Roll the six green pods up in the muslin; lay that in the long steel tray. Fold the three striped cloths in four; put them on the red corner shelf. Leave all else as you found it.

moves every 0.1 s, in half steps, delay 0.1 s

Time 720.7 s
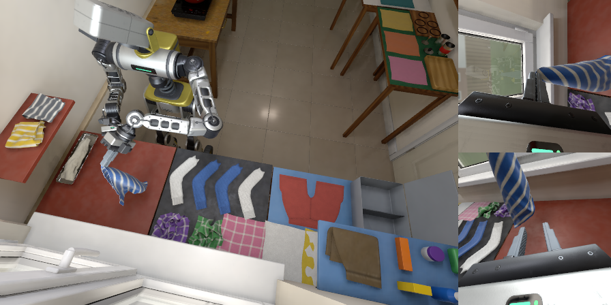C564 R367751370515538409401500484034e340758484 L386696329441544432529590533001e487695374

hold
hold
hold
hold
hold
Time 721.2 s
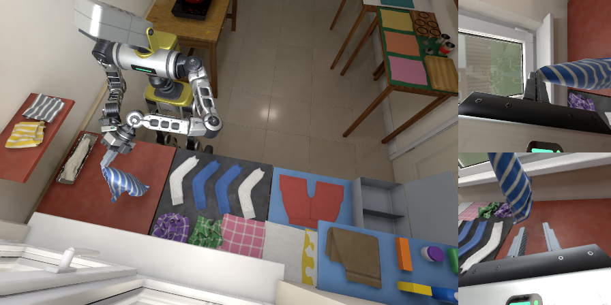C564 R367751370515538409401500484034e340758484 L386696329441544432529590533001e487695374

hold
hold
hold
hold
hold
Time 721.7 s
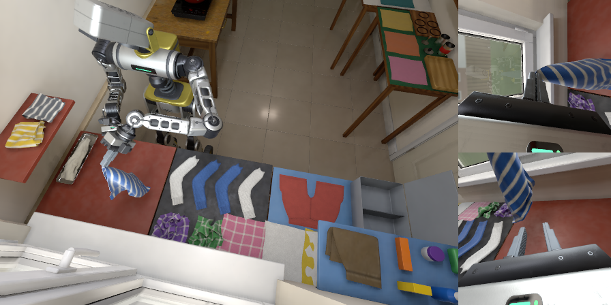C564 R367751370515538409401500484034e340758484 L386696329441544432529590533001e487695374

hold
hold
hold
hold
hold
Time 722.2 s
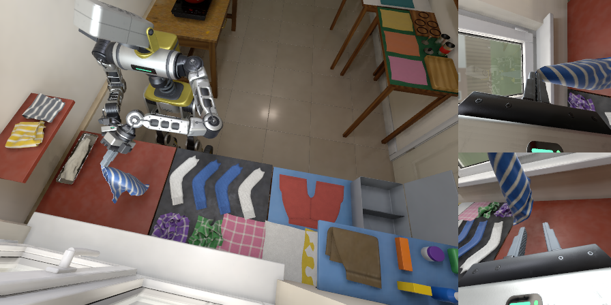C564 R367751370515538409401500484034e340758484 L386696329441544432529590533001e487695374

hold
hold
hold
hold
hold
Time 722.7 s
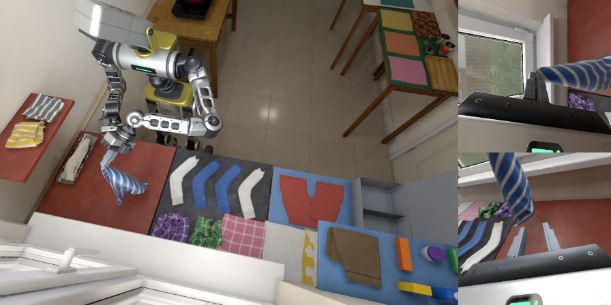C564 R367751370515538409401500484034e340758484 L386696329441544432529590533001e487695374

hold
hold
hold
hold
hold
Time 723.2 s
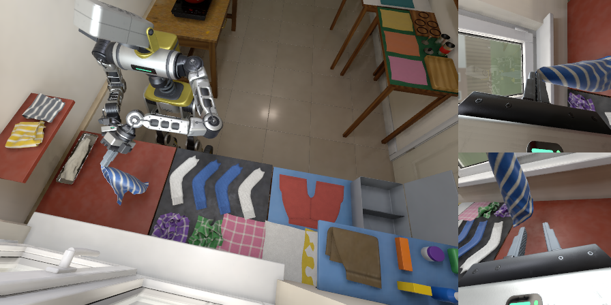C564 R367751370515538409401500484034e340758484 L386696329441544432529590533001e487695374

hold
hold
hold
hold
hold
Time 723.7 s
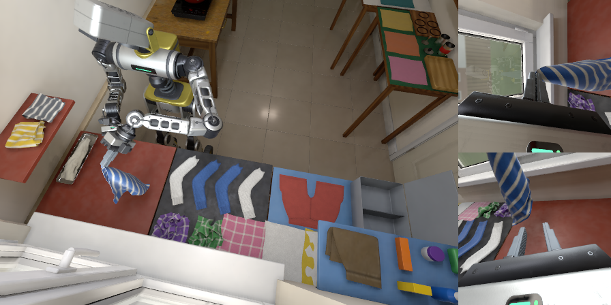C564 R367751370515538409401500484034e340758484 L386696329441544432529590533001e487695374

hold
hold
hold
hold
hold
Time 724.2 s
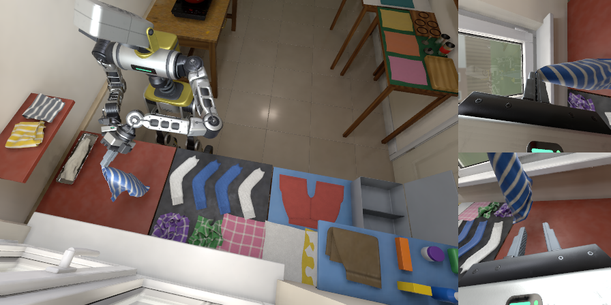C564 R367751370515538409401500484034e340758484 L386696329441544432529590533001e487695374

hold
hold
hold
L500500500504498504500
L500500500511494509500
L500500500517490515500
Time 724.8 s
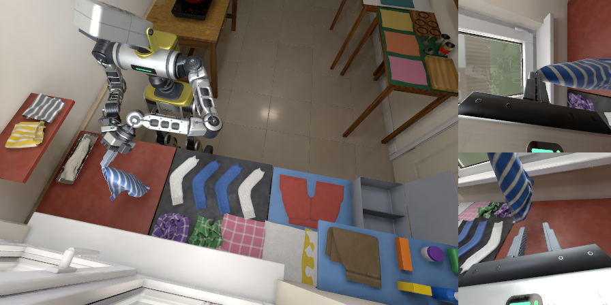C564 R367751370515538409401500484034e340758484 L386696329441544432528590535001e487695374

L500500500521490518500
L500500500524490520500
L500500500524488520500
L500500498523488518500
L498500500523488518500
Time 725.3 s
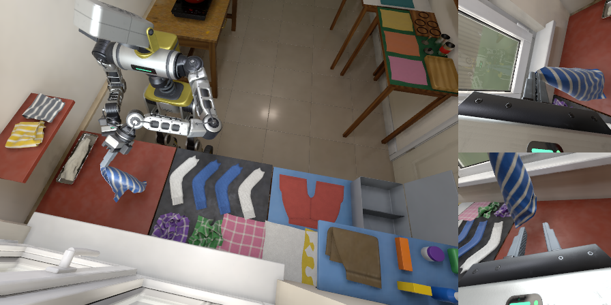C564 R367751370515538409401500484034e340758484 L387696329440547435508584554001e485698374

L500500500522488520500
L500500500522488520500
L500500500524488520500
L500500500524490520500
L500500498523490518500
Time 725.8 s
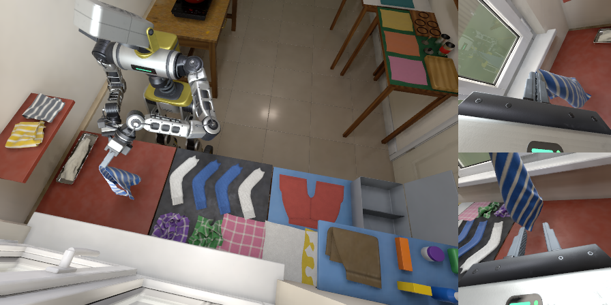C564 R367751370515538409401500484034e340758484 L386696329438550439486569571001e484701374

L500498498523488518500
L500498500524488520500
L500500500522488520500
L500500500521488518500
L498500500523488518500
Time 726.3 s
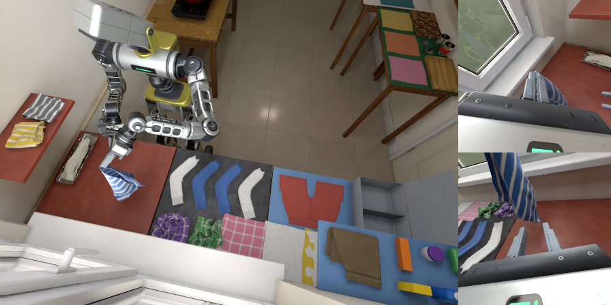C564 R367751370515538409401500484034e340758484 L386696328435551444467547581001e483704374

L498498498524488520500
L500498500524488520500
L500498500522490520500e502504502
L500498500521490518500
L502498498523488516500
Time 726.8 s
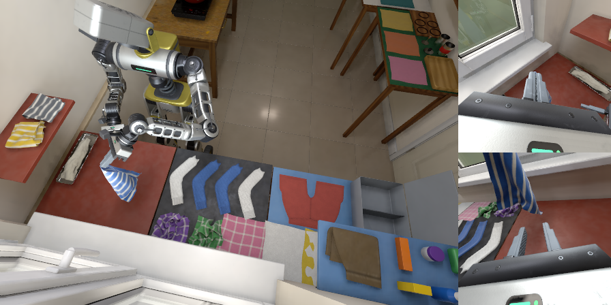C564 R367751370515538409401500484034e340758484 L386695328431550448451521585001e482707375

L500500500525486516500
L500502500525486514500
L500502498527486512500
L500500498527486512500
L500498500525486512500
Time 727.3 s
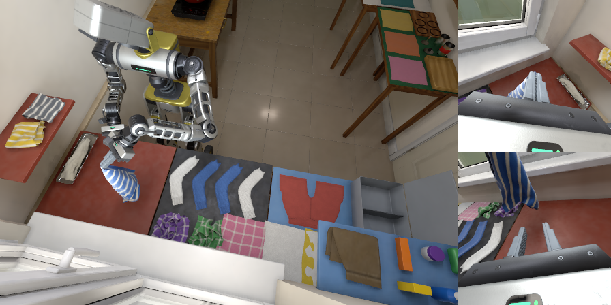C564 R367751370515538409401500484034e340758484 L386695328430552451439493579001e480708375

L502500500525484512500
L502500500527484512500
L500500500527486512500
L500500500525486512500
L500500500525486512500
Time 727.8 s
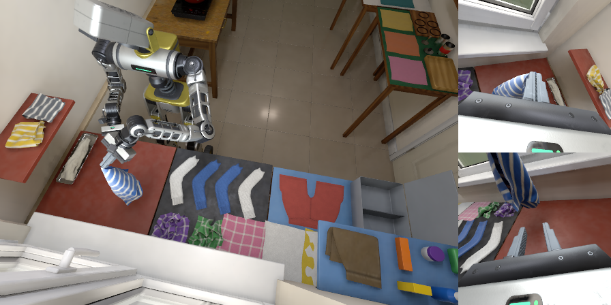C564 R367751370515538409401500484034e340758484 L387695328431556455431467564001e477709374

L500498500525488512500
L500500500515492509500
hold
hold
hold
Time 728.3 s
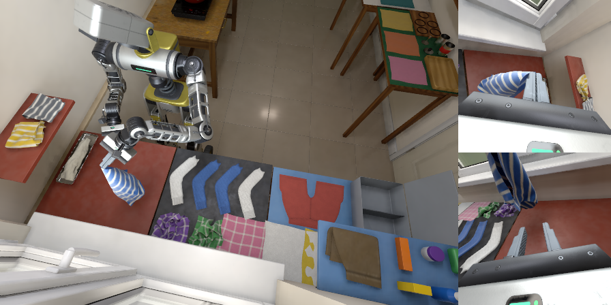C564 R367751370515538409401500484034e340758484 L387695328430557458429451551001e475710375

hold
hold
L500500500512494505500
L500500500523488510500
L500500500527486512500
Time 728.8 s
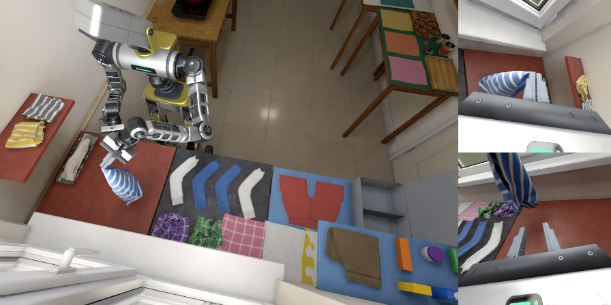C564 R367751370515538409401500484034e340758484 L387695328430558459429448548001e475710375

L500500500527486512500
L500498498527484512500
L500500498525484512500
L500500500525486512500
L500500500527486514500
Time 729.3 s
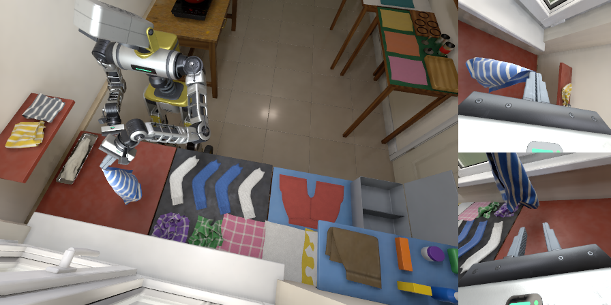C564 R367751370515538409401500484034e340758484 L387695328428559463431431522001e473711375

L498498500527486514500
L498498500525486512500
L500498500525484510500
L502500500527484510500
L502500498527484508500
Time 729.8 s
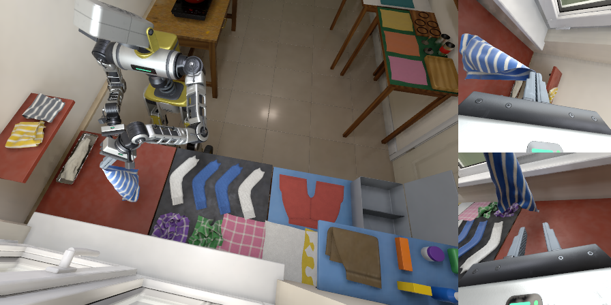C564 R367751370515538409401500484034e340758484 L386695328426559468439421494001e470712375

L500500498527484506500
L500498500527482506500
L500500500527482506500
L500500500526484504500
L500500500526484504500
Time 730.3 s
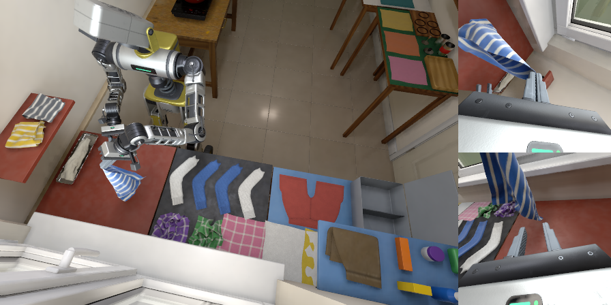C564 R367751370515538409401500484034e340758484 L387695327427562472448422464001e467712375

L502500498527482506500
L502500498527482506500
L500500500527482506500
L500500500526482504500
L500500500526482504500
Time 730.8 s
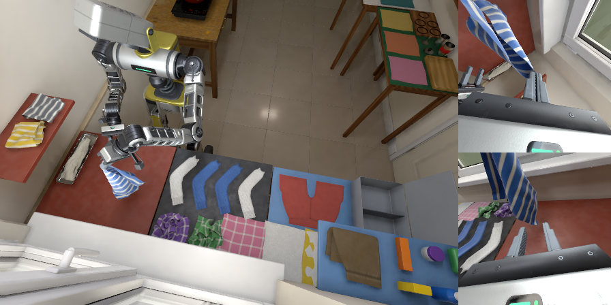C564 R367751370515538409401500484034e340758484 L387695327428565476460433437001e464710374

L500500500527484506500
L500498500527484506500
L500498500526482504500
L500500500526482504500
L500500500527482506500
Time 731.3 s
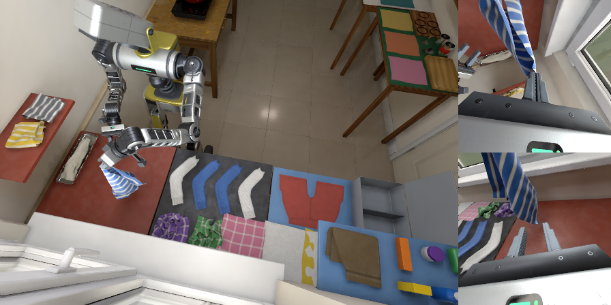C564 R367751370515538409401500484034e340758484 L387695327428567481475450417001e461709374

L500500500527482506500
L500500500527484506500
L500498498527484506500
L500500498526484504500
L500500500520486503500
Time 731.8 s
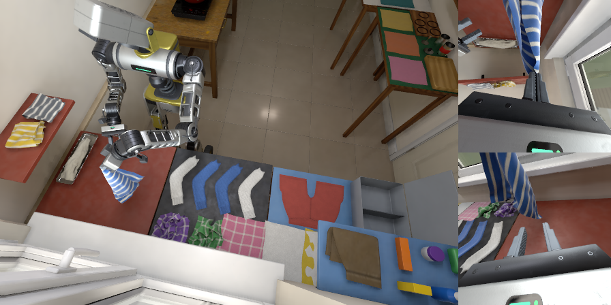C564 R367751370515538409401500484034e340758484 L387695327427567487493473404001e459709374

L500498500512490503500
L500498500506496502500
hold
hold
hold
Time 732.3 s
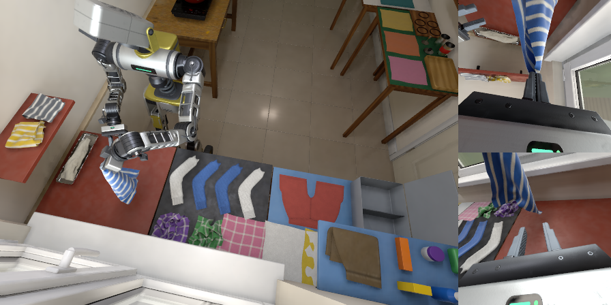C564 R367751370515538409401500484034e340758484 L387694327427567489500484401001e458708374

hold
hold
hold
hold
hold
R512498495498502500500
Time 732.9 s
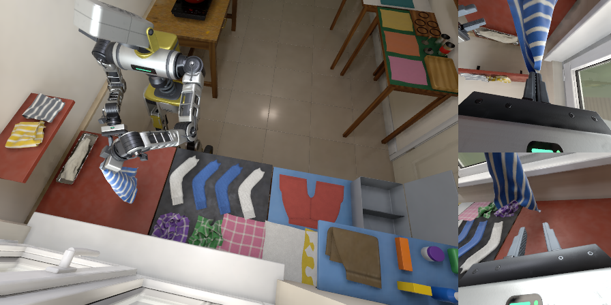C564 R367751370515538409401500484034e340758484 L387694327427567489500484401001e458708374

R525496490498504500500
R539496485498508500500
R543496485498510500500
R529496490e521504484
R510498497500502500500e465498483
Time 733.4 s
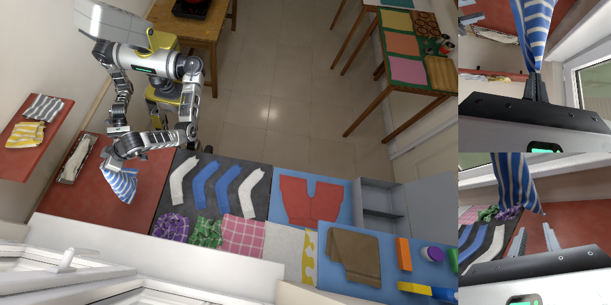C564 R374750367510536407401500489034e352760481 L387694327427567489500484401001e458708374

Re443494482
Re442492480
R516498493500502500500e482498479
R535496485498508500500e537508479
R533496488e535508479
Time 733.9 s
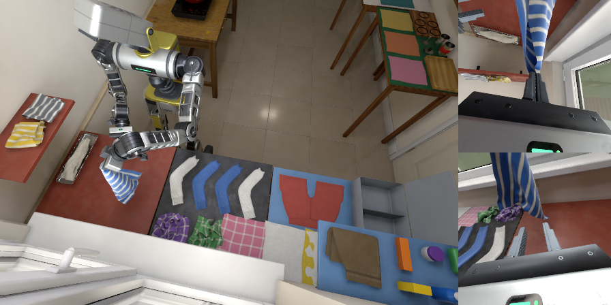C564 R377750366508536407400500491034e343759476 L387694327427567489500484401001e458708374

R516498495e493500482
R502500500500500500503e467494482
R512498495500504500500e501500486
R533496486498508498500e549508484
R535494485498506498500e541506481
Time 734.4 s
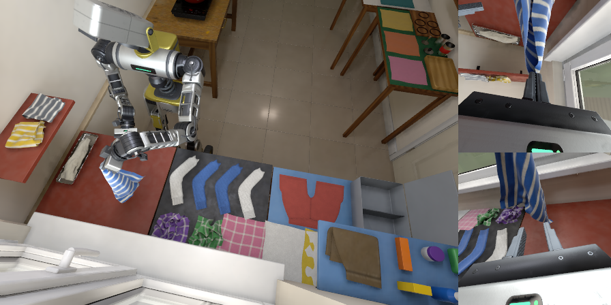C564 R382749364504535407400500495037e345760471 L387694327427567489500484401001e458708374

R516498493e498500478
R500500498500502500500e468494476
R508500493500504500500e495498480
R525496482498508500500e539502483
R534496475496510500500e548502474
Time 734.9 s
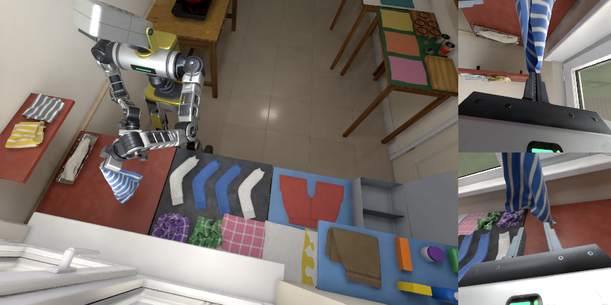C564 R387748362501534406400500499037e348760466 L387694327427567489500484401001e458708374

R532494472496510500500e531498462
R524496468496510500500e517494453
R519500464498510500500e508490449 L500500500
R511504465498508500500e513492463
R503508466500506500500e520494478
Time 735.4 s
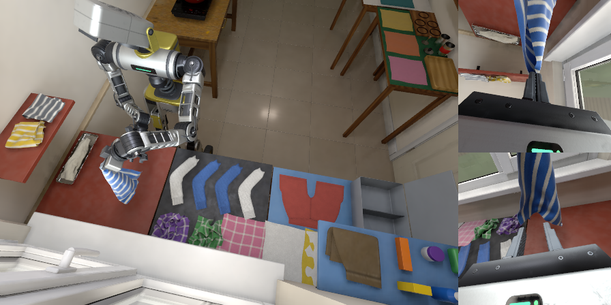C564 R395747353491531405400500509037e356759455 L387694327427567489500484401001e458708374

R497510466500504500500
R494510466500504500500
R494510472500504500500
R497506480
R497504488
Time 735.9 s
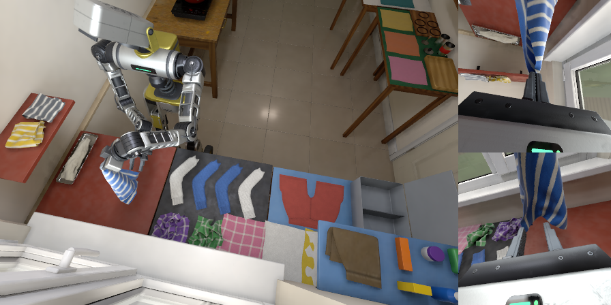C564 R394750344486531406401500514037e360758449 L387695327427567489500484401001e458708374

hold
hold
hold
hold
hold
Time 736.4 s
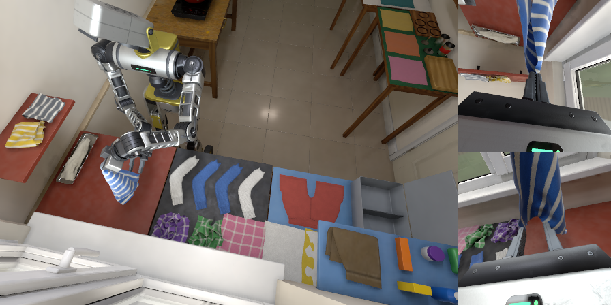C564 R394750342486531406401500515037e360757448 L387695327427567489500484401001e458708374

hold
hold
hold
hold
hold
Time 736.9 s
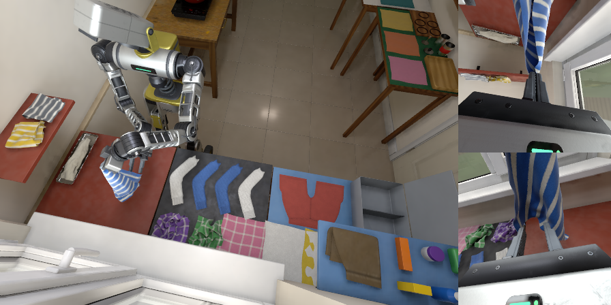C564 R394750342486531406401500514037e360757448 L387694327427567489500484401001e458708374

hold
hold
hold
hold
hold
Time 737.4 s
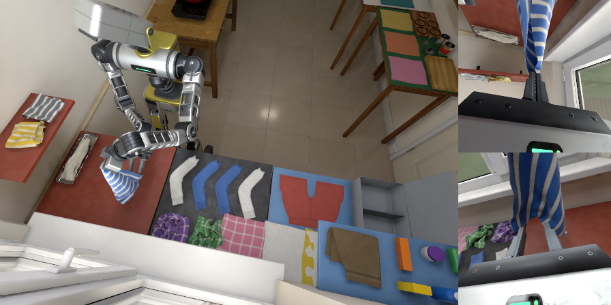C564 R394751343486531406401500514037e360757448 L387694327427567489500484401001e458708374

hold
hold
hold
hold
hold
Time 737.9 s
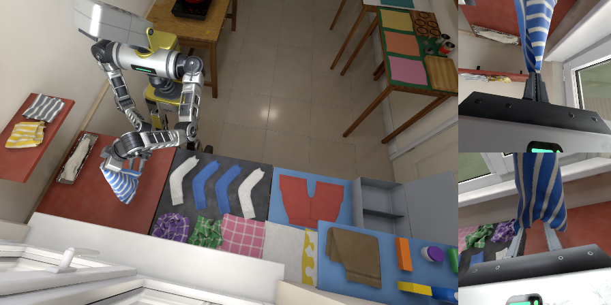C564 R394751342486531406401500514037e360757448 L387694327427567489500484401001e458708374

hold
hold
hold
hold
hold
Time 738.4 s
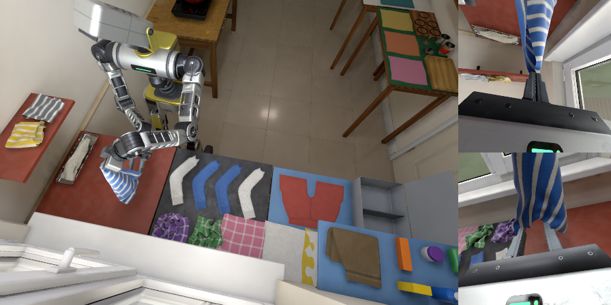C564 R394750342486531406401500514037e360757448 L387694327427567489500484401001e458708374

hold
hold
hold
hold
hold
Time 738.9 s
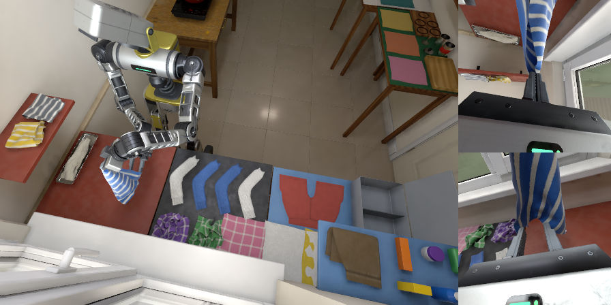C564 R394750342486531406401500514037e360757448 L387694327427567489500484401001e458708374

hold
hold
hold
hold
hold
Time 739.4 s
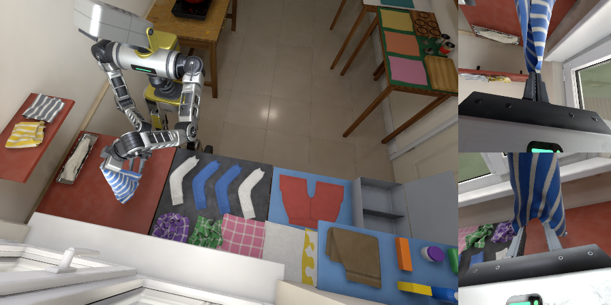C564 R394750342486531406401500514037e360757448 L387694327427567489500484401001e458708374

hold
hold
hold
hold
hold
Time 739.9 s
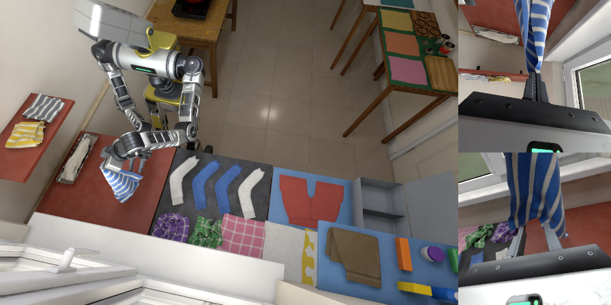C564 R394750342486531406401500514037e360757448 L387694327427567489500484401001e458708374

hold
hold
hold
hold
hold
hold
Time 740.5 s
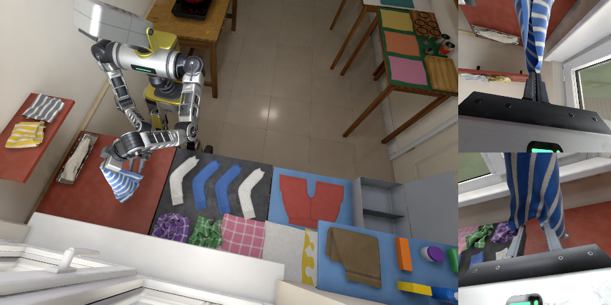C564 R394750342486531406401500514037e360757448 L387694327427567489500484401001e458708374

hold
hold
hold
hold
hold
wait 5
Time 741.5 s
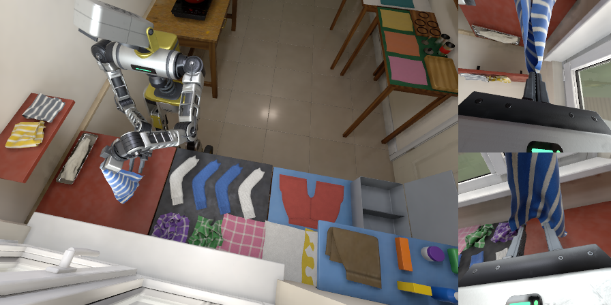C564 R394750342486531406401500514037e360757448 L387694327427567489500484401001e458708374

hold
hold
hold
hold
hold
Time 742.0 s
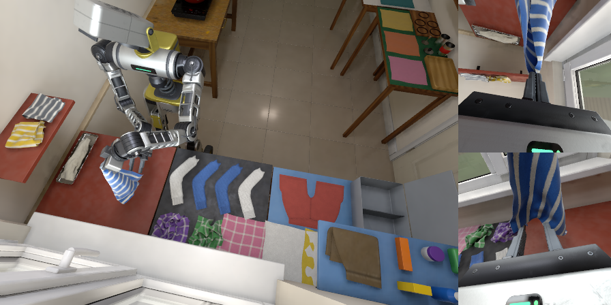C564 R394750342486531406401500514037e360757448 L387694327427567489500484401001e458708374

hold
hold
hold
hold
hold
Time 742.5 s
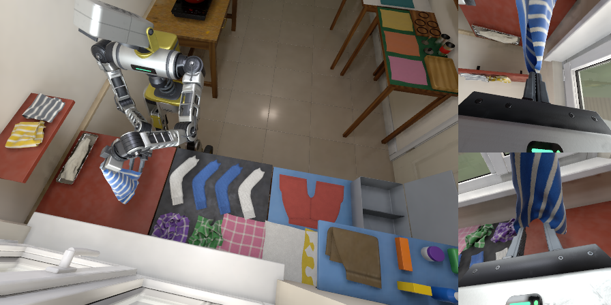C564 R394750342486531406401500514037e360757448 L387694327427567489500484401001e458708374

hold
hold
hold
hold
hold
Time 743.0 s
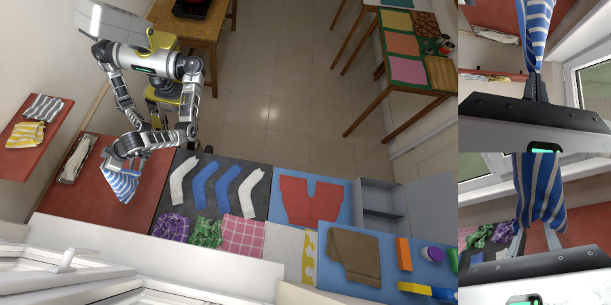C564 R394750342486531406401500514037e360757448 L387694327427567489500484401001e458708374

hold
hold
hold
hold
hold
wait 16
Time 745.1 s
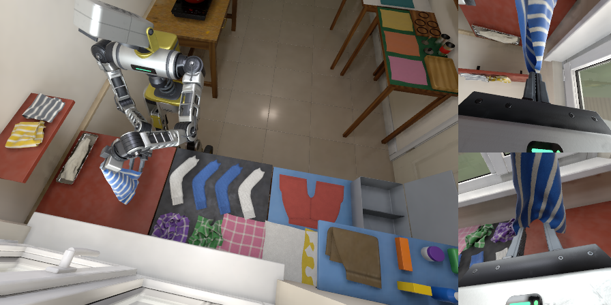C564 R394750342486531406401500514037e360757448 L387694327427567489500484401001e458708374

hold
hold
hold
hold
hold
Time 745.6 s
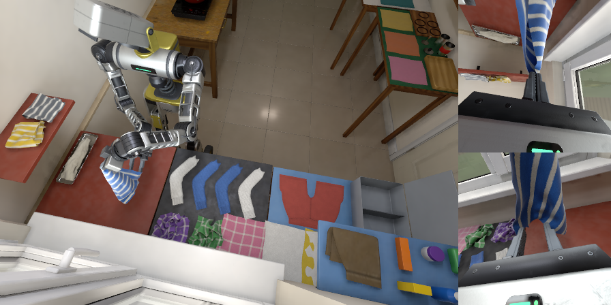C564 R394750342486531406401500514037e360757448 L387694327427567489500484401001e458708374

hold
hold
hold
hold
hold
hold
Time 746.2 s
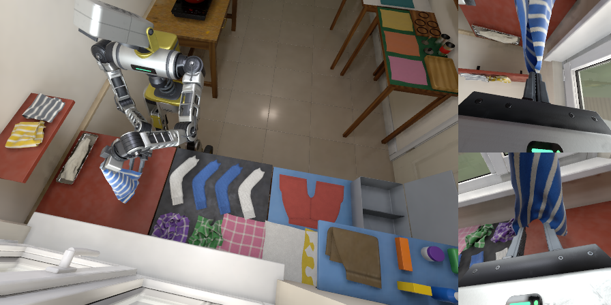C564 R394750342486531406401500514037e360757448 L387694327427567489500484401001e458708374

hold
hold
hold
hold
hold
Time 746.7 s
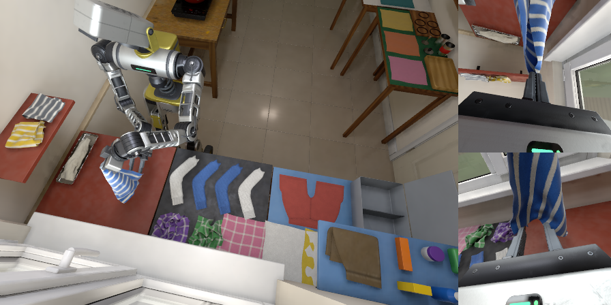C564 R394750342486531406401500514037e360757448 L387694327427567489500484401001e458708374

hold
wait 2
R505496508500502500503e498500498
R509494517500502500506e496500500
R516490521502504500500e508500501
R520490521502506500500e512498493
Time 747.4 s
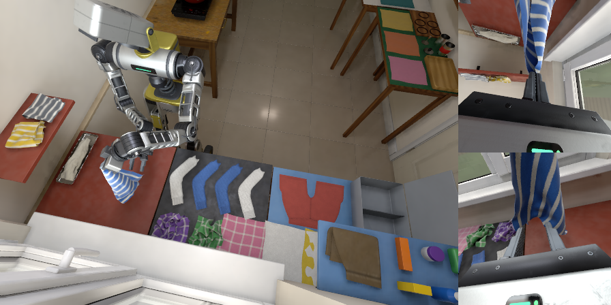C564 R395750345485531406401500516043e360757448 L387694327427567489500484401001e458708374

R515492513500506500500e495494482
Re478492474
R502500498e476490472
R512500495502508500503e508488473
R526496494504518500500e538484467
